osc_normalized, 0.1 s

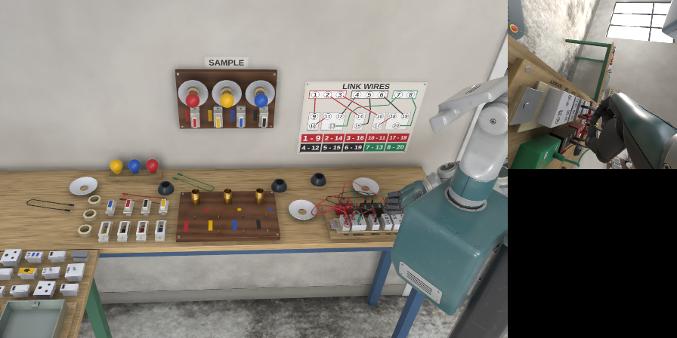R 348 -251 934, 79 26 -56, -32 95 -1, 0, tips 17 38 107, 19 53 109, 7 45 62, -10 43 56, -22 42 51. Base. Camera -188 763 1916, 59 -51 -63, -63 -78 3

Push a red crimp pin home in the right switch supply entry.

[-0.002, 0.000, 0.000, 0.022, -0.053, 0.000, 1.00, 0.000, 0.000, 0.000, 0.000, 0.000, 0.000, 0.000, 0.000, 0.000, 0.000, 0.000, 0.000, 0.000, 0.000, 0.000, 0.000, 0.000, 0.000]
